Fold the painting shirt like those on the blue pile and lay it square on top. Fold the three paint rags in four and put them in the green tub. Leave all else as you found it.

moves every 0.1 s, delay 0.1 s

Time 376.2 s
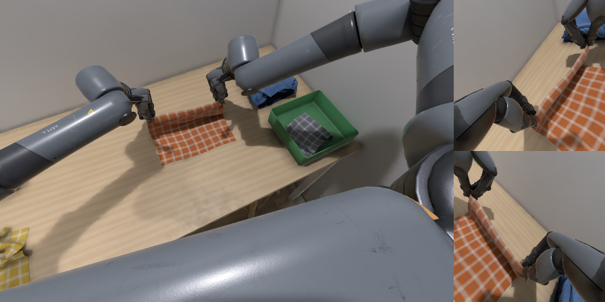C563 R495640367505598484438516577000t517538624i524551625m506549625r487547621e578541324 L440639350506598484499484401000t516462625i524448625m506449626r487452621e389581256

R503514490496500498500 L504514488495500498500
R503514490496500498500 L504514488495500498500
R504514490496500498500 L504514488496500498500
R504514489496500498500 L504513488496500499500e500501497
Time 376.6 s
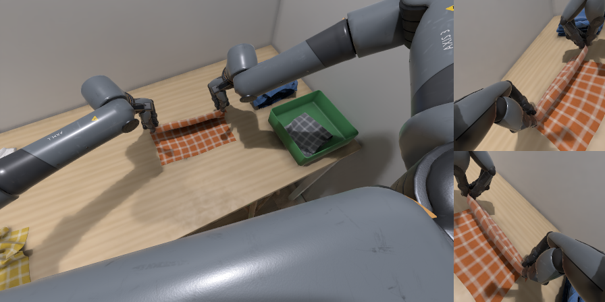C563 R496646362509597477439523576000t517538624i524551625m506549625r487547621e577543325 L441645345509597477498477403000t516462625i524448625m506449626r487452621e389583255

R504513488496500499500 L504513488496500499500e500500498
R504513487496500499500 L503513488496500498500
R504513488496500498500 L503513488496500498500
R503510490497500498500 L503510490497500499500
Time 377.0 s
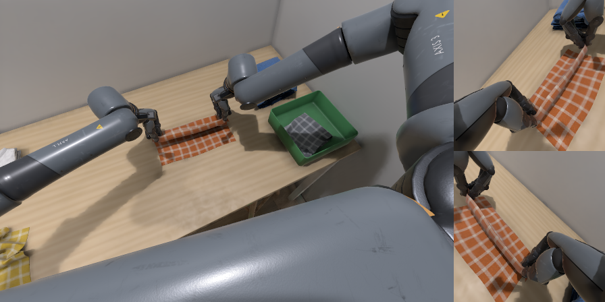C563 R498653356511595471440530574000t517538624i524551625m506549625r487547621e576546325 L443652339512595471497471404000t516462625i524448625m506449626r487452621e389584253

R502507493498500499500 L503507492497500499500
R501504496
L500501499
hold
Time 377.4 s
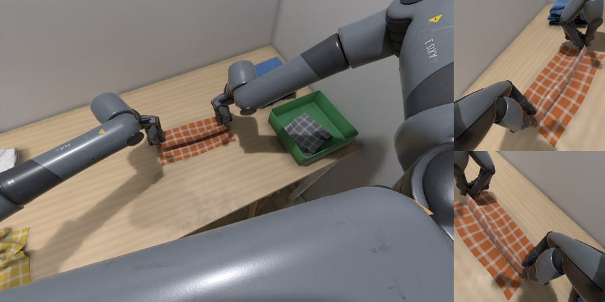C563 R499656353513594469440533573000t517538624i524551625m506549625r487547621e576547325 L444655336513594468497468405000t516462625i524448625m506449626r487452621e389585252

hold
Rt504530486i498481491m500491495 Lt504468486m500511494
Rt502519492i499491496m500499498r499507501 Lt503479491i499510496m500504496r499494501
Rt500498498i501508500m500509498r499516501 Lt501501498i501493500m500486501r499484501
Rt500482500i502519500m500520501r498527502 Lt500516499i502481499m500483499r498477500
Rt500479500i502519500m500523500r498518500 Lt500520499i502482499m500481498r498480500
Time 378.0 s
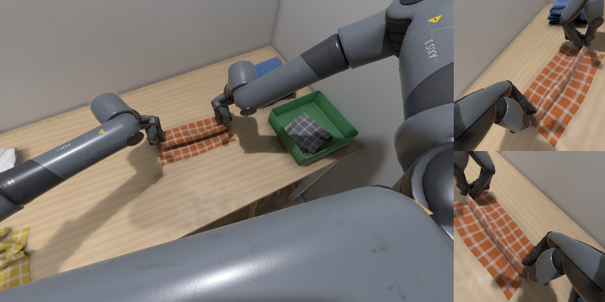C563 R499656353513594469440532573000t517538623i524555625m506554624r487557622e576547325 L444655336513594468497468405001t517461623i524445626m506442626r487442622e389585252

Ri501515499r499508499 Lt500519500i502484499m500487498r499490499
Rt500493499i501508499r500504498 Lt500508500i501493500m500494499r500496499
Rt500499500m500502500
Ri500502500r500503500
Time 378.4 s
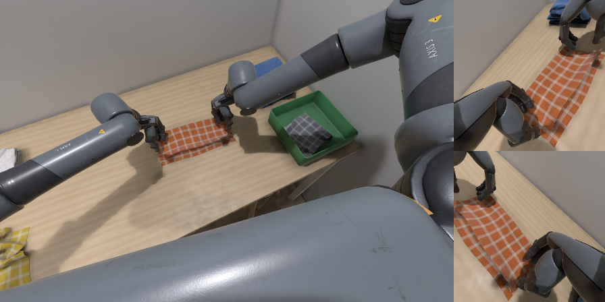C563 R499656353513594469440532573038t517519623i526573624m506574624r485572621e576547325 L444655336513594468497468405037t517480623i526427625m506427624r485428621e389585252

Lt500499500i500501500r500499500
hold
R501498499 L501498499
R501495498 L501494498
R501486497e503488499 L501486496e498498499
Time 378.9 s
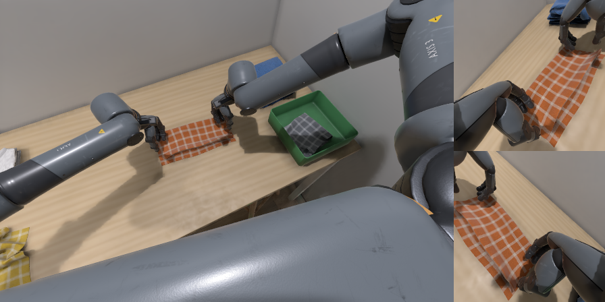C563 R499655353513594469440533573038t517520624i526574624m506574625r485574621e576546325 L444654336513594468497468405036t517480623i526427625m506427624r485427621e389585252

R501478496e505482498 L502479496e494492498
R501475496 L502476496
R501478497 L501477497
R500487498499500500500 L501486499
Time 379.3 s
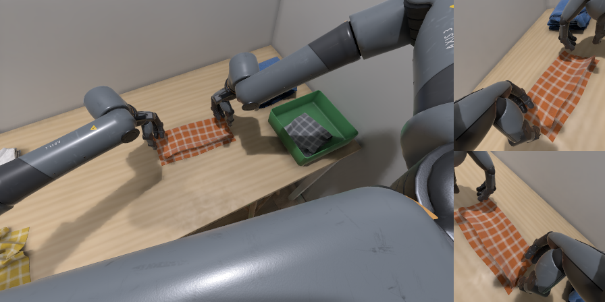C563 R500646352513594469440532573038t517520624i526574624m506574625r485574621e579539324 L445646334513594468497468405036t517480623i526427625m506427624r485427621e387581251

hold
R500500500
hold
hold
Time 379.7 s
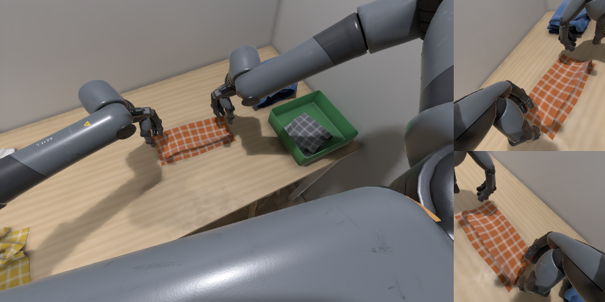C563 R500644351513594468440533573038t517520624i526574624m506574625r485574621e579538324 L445643334513594468497468405036t517480623i526427625m506427624r485427621e386581251

R501499498501502500500 L500499500501503500500
R501498495502505500500 L501497502503506501500
R501497493504507500500 L501496504504509501500
R501496492505509500500 L502496504505511501500
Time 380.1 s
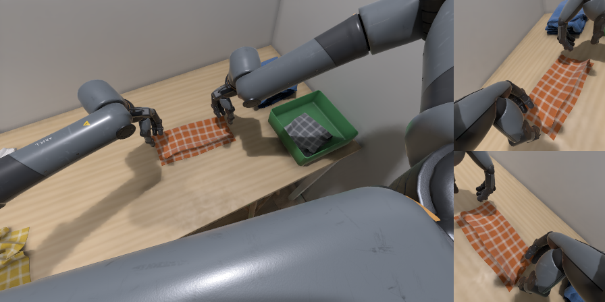C563 R500644351512594469443532575038t517520624i526574624m506574625r485574621e580539323 L445643334511594469493470405036t517480623i526427625m506427624r485427621e386580251

R502495490505510500500 L502496505505513500500
R502495490505510500500 L502495505505514500500
R502496490505510500500 L501495505505514501500
R501495491505510501500 L501495504506513501500
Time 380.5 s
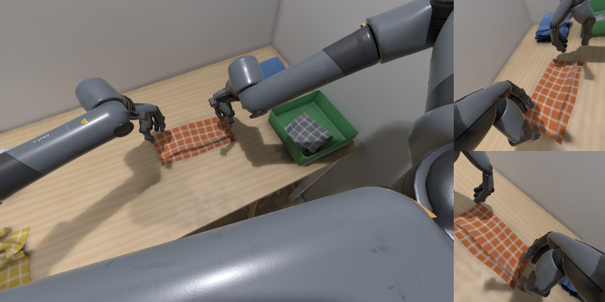C563 R500641347507597476456525586038t517520624i526574624m506574625r485574621e585541321 L446641337504597475473477406036t517480623i526427625m506427624r485427621e386578252

R501495490505510501500 L501495505506513501500
R501495490505510500500e503503499 L502495505505514500500
R502496490505510500500e500501500 L501496505505514500500
R501496490505510500500 L501496505506513501500
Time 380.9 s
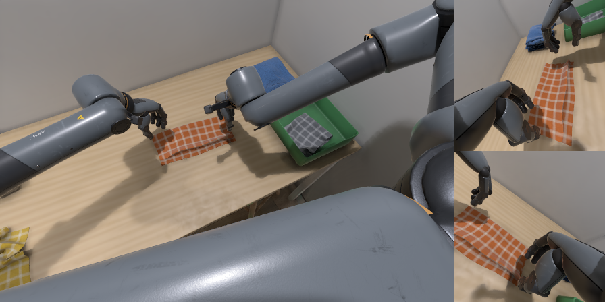C563 R501639344504598482468518593038t517520624i526574624m506574625r485574621e587543320 L446639339499598482457483411036t517480623i526427625m506427624r485427621e385577253

R501496490505510500500 L501496504506513501500
R501495490505510500500 L502495504505512500500
R501496492504508500500 L501496503504510500500
R500498495502505500500 L501497503503507500500
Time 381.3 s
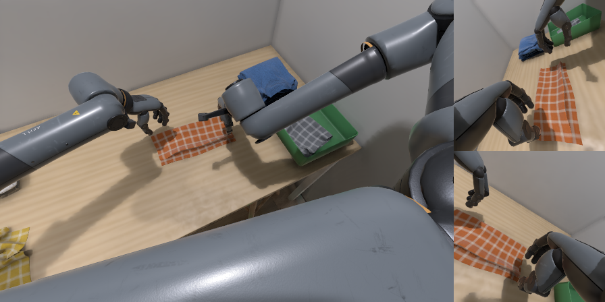C563 R502637340501599489483511598038t517520624i526574624m506574625r485574621e587544321 L446638341495599491441490420036t517480623i526427625m506427624r485427621e385575253

R500499498 L500499502501504500500
hold
R500500500501500500500
hold
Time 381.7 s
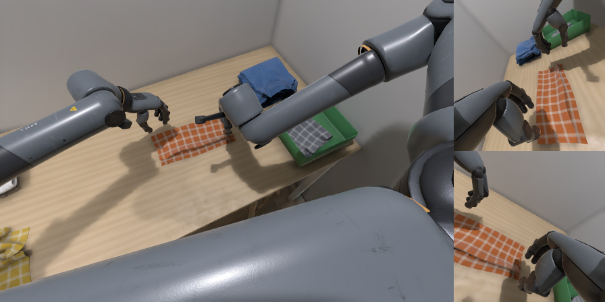C563 R502637339501600491487509599038t517520624i526574624m506574625r485574621e586545321 L447637342495600493435492424036t517480623i526427625m506427624r485427621e385575253

hold
R500500502500498499500t500503500i500498500m500497500r500497500 L499500500t500498500i500502500m500502500r500502500
R499500504500495499500t500504499i500499500m500499500 L498501501t500496500m500501500
R497500507500492500500t501511498i500495499m500497499 L497502502501500500500t500498500m500501500
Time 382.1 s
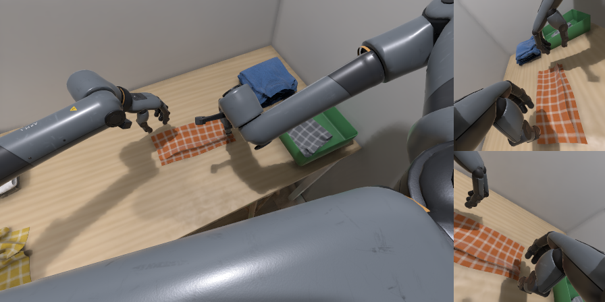C563 R501637339502600492485508599036t517521624i526573624m506573625r485573621e586545321 L446637342495600493435491424034t517479623i526428625m506428624r485428621e385575253

R497500509500490501500t500501500i500501500m500499500 L497503503t500495499i500503499m500501500
R496500511500487501500t500505499i500497500m500498500 L496504504501500499500t500501500i500500499
R496501512501486500500t499496501i500500501m500500501 L496504505501500499500i500499500
R496501512501485500500 L496505504501500499500
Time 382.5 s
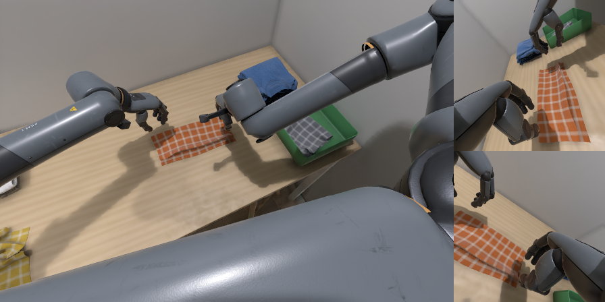C563 R500637343502600492469508595028t517526623i526571624m506571624r485571621e587544320 L445639344495600495435493424030t517476623i526430624m506429624r485429621e385575253

R496502512501484500500t500496501e501495499 L495505504
R496502512501484501500e499494500 L496505504501500499500e500500501
R495502512501484501500t500499500 L496505504502500499500
R496502512501484500500 L496506504
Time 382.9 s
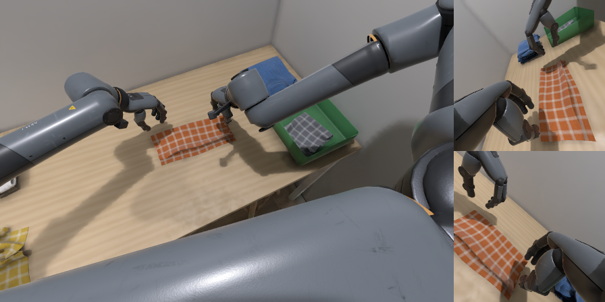C563 R498638348503600495447506585032t517523624i526571625m506572625r485571621e587541320 L443640346497600496435495424032t517477623i526429625m506429624r485429621e385575253

R496503511500484500500 L497508502
R496503511500485501500 L497507503501500499500
R496504510501485501500 L497508503
R497504509501484501500 L498507502501500499500
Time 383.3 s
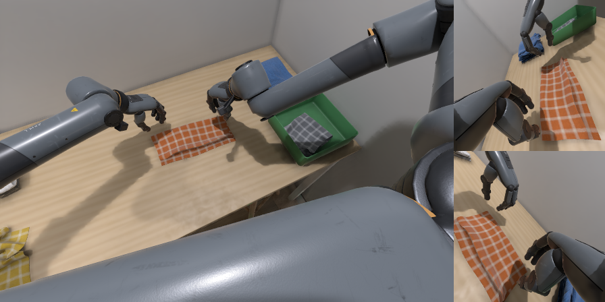C563 R496640353503600496429505570032t517523624i526571625m506572625r485571621e586540321 L441644347498600498435497424032t517477623i526429625m506429624r485429621e386577254

R497504509501484501500 L498507501501500499500
R497506509500485500500 L498508501
R496508509500485500500 L498509501501500500500
R496511509500485501500 L498509502
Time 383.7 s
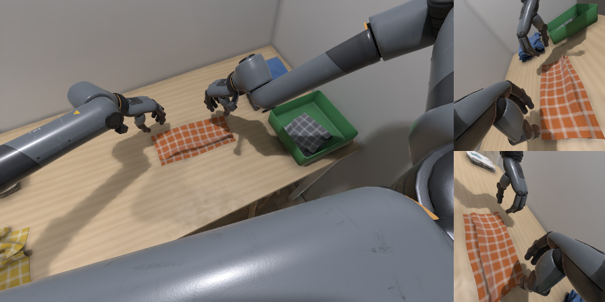C563 R494642357503600498414504552032t517523624i526571625m506572625r485571621e581538323 L441647348499600499435498424032t517477623i526429625m506429624r485429621e386578253

R497514509500485501500 L498509502501500499500
R498515508501486501500 L499509501
R498516507501486500500 L500510501
R498515506500487500500 L499509501501499500500
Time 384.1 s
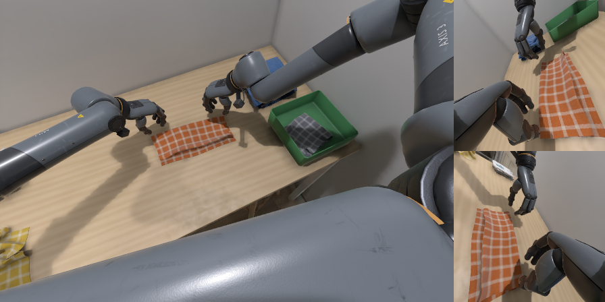C563 R493647360502600499406502534032t517523624i526571625m506572625r485571621e575538325 L440650349500600500435500424032t517477623i526429625m506429624r485429621e387580253

R498513506500489501500 L499508500
R499511504500492501500 L500506499
R499508502500494500500 L501504500
R500504501 L500502500
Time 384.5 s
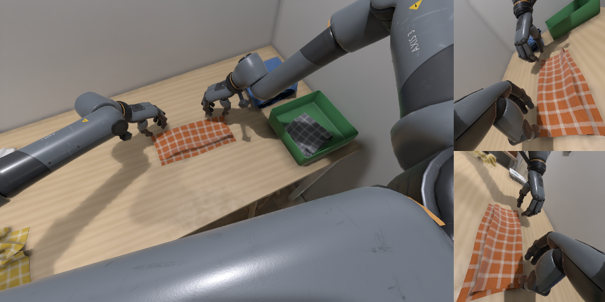C563 R492654363501600499402501518032t517523624i526571625m506572625r485571621e567540327 L440654349500600501435500424032t517477623i526429625m506429624r485429621e388581253

hold
hold
L500500500
R500501500 L500501500
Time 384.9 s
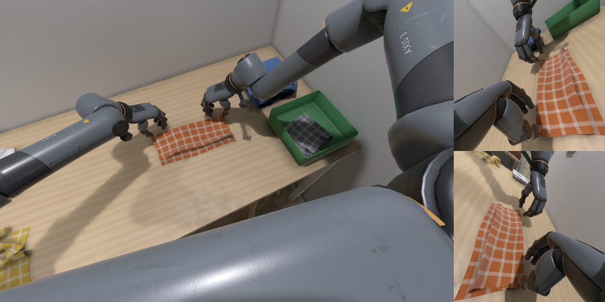C563 R492655363502600499401502516032t517523624i526571625m506572625r485571621e565541328 L440655349500600501435500424032t517477623i526429625m506429624r485429621e388582253

R500505500 L501505500500501499500
R499510501501499500500 L501509501
R498513501 L500511502
R498513501 L500512501
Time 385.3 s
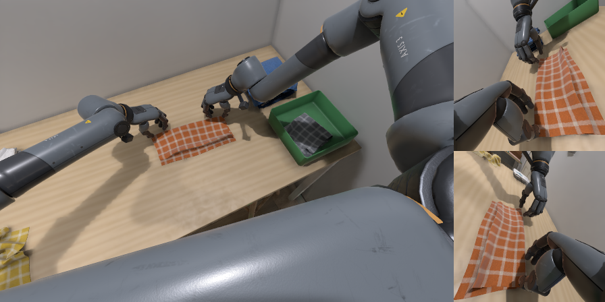C563 R492658363501600500401501515032t517523624i526571625m506572625r485571621e565544328 L440658350501600501435501424032t517477623i526429625m506429624r485429621e389583254

R499513500 L501512501501500499500
R499511500 L500510501
R499506500 L500506500
L500502500
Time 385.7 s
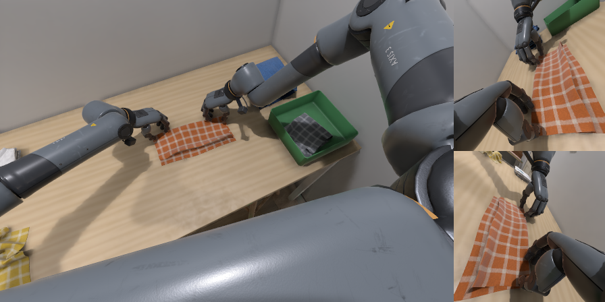C563 R491663363501600500401501515032t517523624i526571625m506572625r485571621e564548328 L440662350501600501435502424032t517477623i526429625m506429624r485429621e390585254

hold
L500500500
R500501500
R500502500 L500501500
R500503500 L500502500
R500503500 L500502500
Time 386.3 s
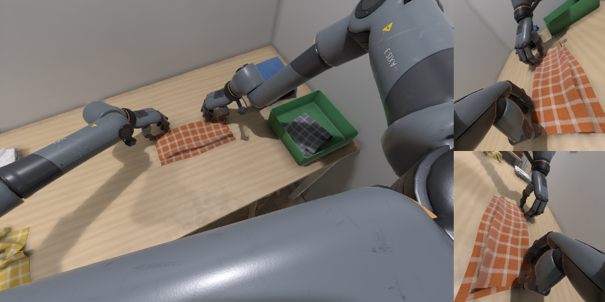C563 R491663363501600500401501515032t517523624i526571625m506572625r485571621e564549328 L440662350501600501435502424032t517477623i526429625m506429624r485429621e390585254

R500503500
R500503500 L500502500
R500503500
R501504500
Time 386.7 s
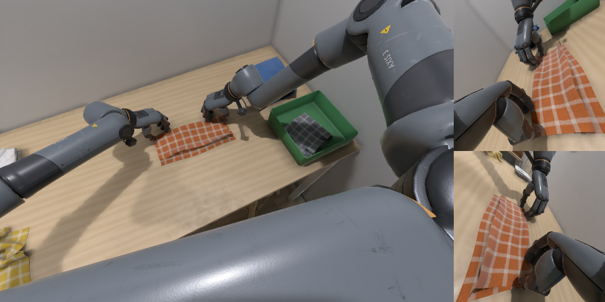C563 R491664364501600500401501515032t517522624i526571625m506572625r485571621e564550328 L440663350501600502435502424032t517477623i526429625m506429624r485429621e391585255

hold
hold
L500502500t500501501
R501503500 L500503500
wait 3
Ri500501500
Lt500502500
hold
hold
R500504501
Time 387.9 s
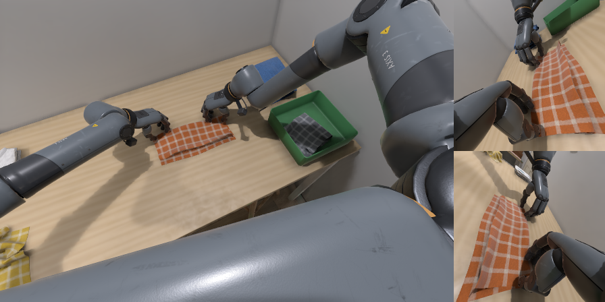C563 R491664364501600500401501515032t517522624i526571625m506572625r485571621e564550329 L440663350501600502435502424032t517477624i526429625m506429624r485429621e391585255

hold
R501504500500500500500
R501503500t501501500 Lt501502500
hold
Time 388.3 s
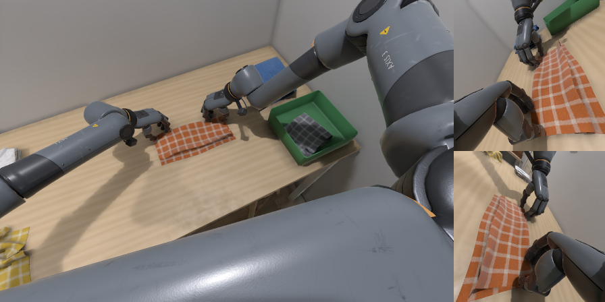C563 R491664364501600500401501515032t517522624i526571624m506572625r485571621e564550329 L440663350501600502435502424032t517477624i526429625m506429624r485429621e391585255

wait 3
R500504500
hold
hold
Rt500501500
hold
hold
L499503500499500500500
L500504500498500501500
hold
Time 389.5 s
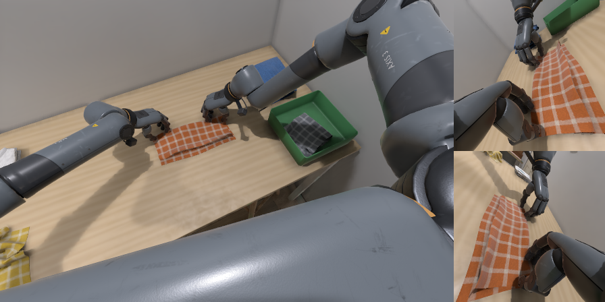C563 R491664364501600500401501515032t517522624i526571624m506572625r485571621e564550329 L440663350501600501435501424032t517477623i526429625m506429624r485429621e391585256

L500503500
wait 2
Ri500502501
R501503500 L499503500499500500500
Li500501500
Lt500502501
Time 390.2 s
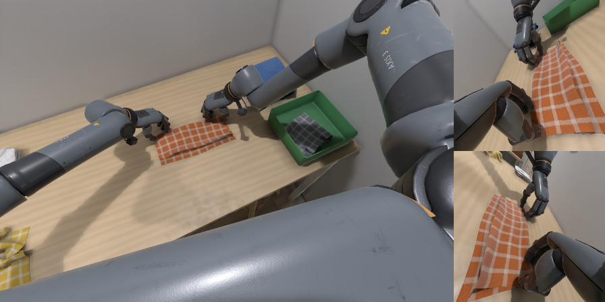C563 R491664364501600500401501515032t517523624i526571625m506572625r485571621e564550329 L440663350500600500435500424032t517477623i526429625m506429624r485429621e391585256

R500504500
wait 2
Rt500503500i500497500m500496500r500497500 Lt500498500i500502500m500502500r500502500
Rt500505500i499494500m500494500r500495500 L499504500t500495500i500504500m500504500r500505500
Lt500494500i500504500m500504500
Rt500505500i499493500m500494500r500495500 Li500505500m500504500r500505500
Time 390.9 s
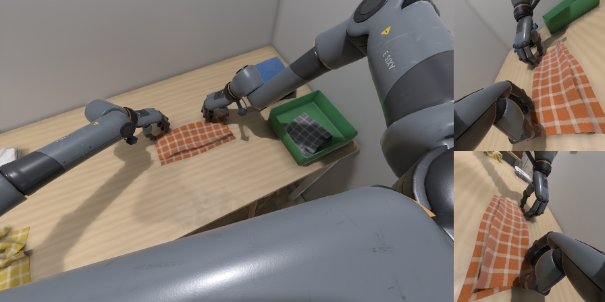C563 R491664364500600501401500515026t517525624i525569625m506567625r486568621e564550329 L440663351500600499435499424028t517476624i525432625m506432624r486432621e391585256

R502505501t500504500i499493499m500494499r500495500 L500504500t500494499i500505500m500504500r500505500
Rt500504500i499492499m500494499r500495500 L501504500t500494500i499505500m500504501
Rt500505500i499492499m500494499r500495500 Li499506500m500504501r500505500
Rt500505500i500498499m500495500r500495500 L500503500t500495500i499506500m500505500r500505500
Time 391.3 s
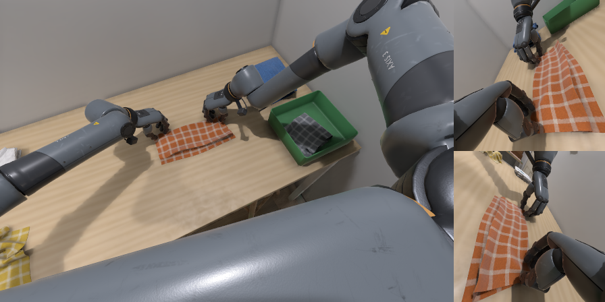C563 R491664364500600500401500515018t517529624i525564625m506562625r486563621e564550329 L440663351500600499435499424019t516471624i525435625m506436624r486437621e391585256

Rt500505500m500496500r500495500 Lt500494499i499507499m500506499
R503504501t500506500i500499499m500496500r500495500 L499504500t500494499i499508499m500506499r500505500
Rt500506500m500495500r500495500 Lt500495500i500504499m500505500r500505500
R501504500t500506500i500499500m500495500r500495500 Lt501496500m500504500r500505500
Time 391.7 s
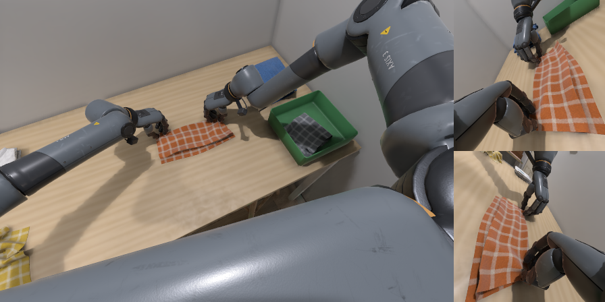C563 R491664364501600500401501515008t517535624i525564625m506556624r487556621e564550329 L441663351500600500435500424007t516465623i525440625m506443624r487443621e391585256

R500504500t500506500m500495500r500495500 L497504499t501496500m500505500r500505500
Rt500507499m500495500r500494500 Lt501494500m500505500r500505500
Rt500507499m500495500 Lm500505500r500505500
Rt500507499i500499499m500499499r500500499 L499504500m500506500r500504500
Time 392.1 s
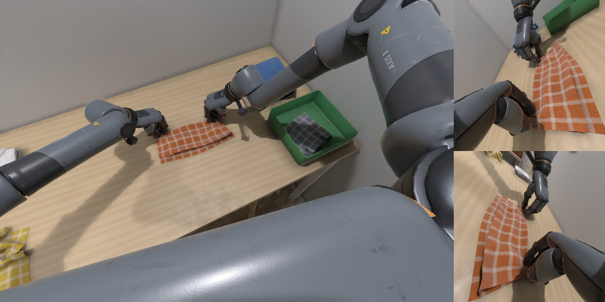C563 R491664364501600501401501515001t516540624i525564625m506550625r487550621e564550329 L440663350500600500435500424002t517462624i525440625m506446625r487449621e391585256

Rt502512496i499493498m500497498 Lt501492497i499506498m500504498r500502500
Rt503522491i499487496m500494496r500501500 L499504500t502481493i499512496m500507496r500501500
R500504500t504527487i499485495m500491496 Lt503472487i499517494m500510494r500501500
Rt503524488 L499503500t503471487i499516494
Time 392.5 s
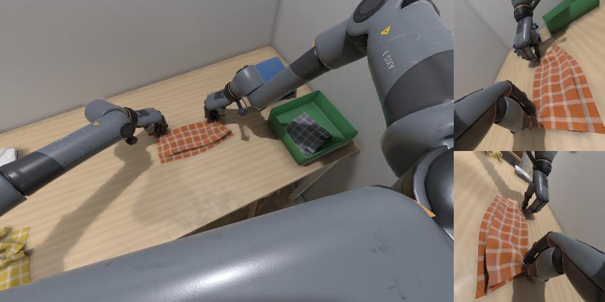C563 R491664364501600501401501515000t517546623i525558623m506550624r487550621e564550329 L440663350500600499435500424000t517460624i524443624m506448626r487452621e391585256

R500504500
hold
hold
R502504500
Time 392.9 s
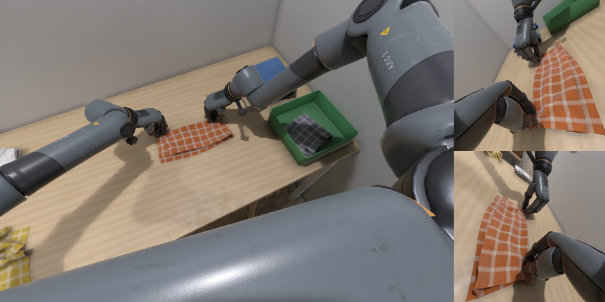C563 R491664364501600501401501515000t517550621i524557623m506548624r487550621e564550329 L440663350500600499435500424000t517460624i524444624m506448626r487452621e391585256

Ri499489496
hold
Rm500493496
R501505500 L500504500
hold
L499503500
R501504500
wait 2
R500499499 L500498499
R500493498499500500500 L501493498
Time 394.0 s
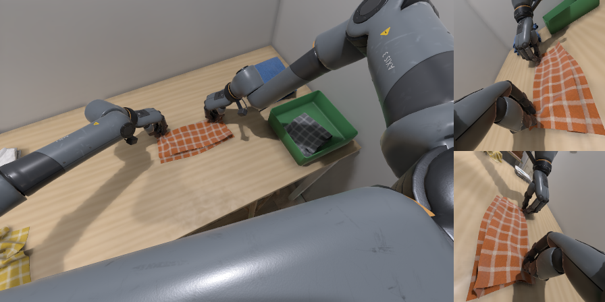C563 R491664364501600501401501515000t517550621i524557623m506548624r487550621e564550329 L440662350500600499435500424000t517460624i524444624m506448626r487452621e391585256

R501487498 L502488497
R501483496 L503483496501500500500m500511494
R501481494 L503481494
R502482494 L503482493
